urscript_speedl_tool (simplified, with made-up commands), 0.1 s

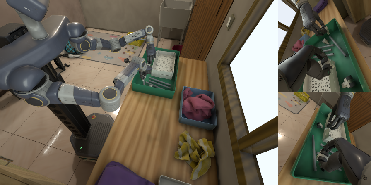R 38 669 728, 0 100 0, 46 0 89, 28, tips 15 24 124, 24 67 126, 6 67 125, -10 42 56, -22 42 51. L 96 664 910, 13 99 0, -1 0 100, 28, tips 14 -24 124, 24 -66 126, 6 -67 125, -10 -42 56, -22 -42 51. Base. Camera 788, 1 76 64, 100 -1 0

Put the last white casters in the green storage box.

right: speedl(in_tool([0.007, 0.000, 0.170, 0.00, 0.00, 0.00]), a=5)
right: rq_move(221)
right: set_thumb([0.000, 0.000, 0.000])
right: set_index([0.000, 0.000, 0.000])
right: set_middle([0.000, 0.000, 0.000])
right: set_ring([0.000, 0.000, 0.000])
right: set_little([0.000, 0.000, 0.000])
left: speedl(in_tool([0.026, 0.001, 0.180, -0.01, 0.00, 0.06]), a=5)
left: rq_move(221)
left: set_thumb([0.000, 0.000, 0.000])
left: set_index([0.000, 0.000, 0.000])
left: set_middle([0.000, 0.000, 0.000])
left: set_ring([0.000, 0.000, 0.000])
left: set_little([0.000, 0.000, 0.000])
set_base([0.000, 0.000, 0.00])
